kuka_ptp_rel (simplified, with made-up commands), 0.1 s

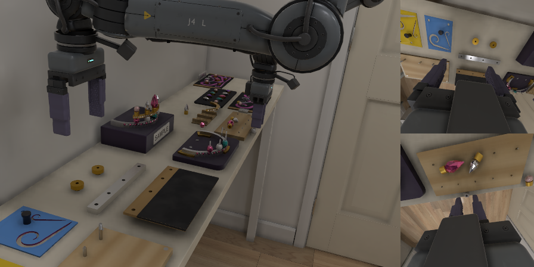R joints -23 37 -28 103 -38 -59 75, 186 -246 858, 0 0 -100, 0 -100 0, 26. L joints -1 0 4 99 -2 -98 -2, 426 269 991, 0 0 -100, 0 -100 0, 94. Torso joints 678. Base. Camera 29 817 1247, 27 -88 -38, -94 -33 8

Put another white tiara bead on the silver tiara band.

R: PTP_REL {A1 -0.03, A2 0.04, A3 -0.07, A4 -0.06, A5 0.16, A6 0.07, A7 -0.09}
